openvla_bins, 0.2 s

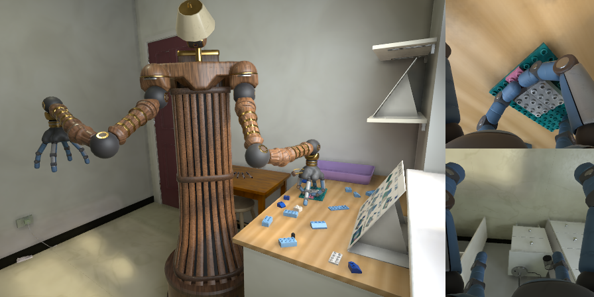R -792 72 1227, 4 98 20, 26 18 -95, 195, tips 0 -110 179, 109 0 179, 0 109 179, -109 0 179. L 493 268 1392, 4 98 19, -86 -6 50, 3, tips 0 11 159, 138 0 164, 0 -11 159, -138 0 164. Base. Camera 566, -4 -98 -20

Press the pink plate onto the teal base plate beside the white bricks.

128 128 128 128 128 128 255 128 128 128 128 128 128 128 128 128 128 128 128 128 129 128 128 128 128 10 128 128 128 128 128 128 128 128 128 128 128 128 128 128 128
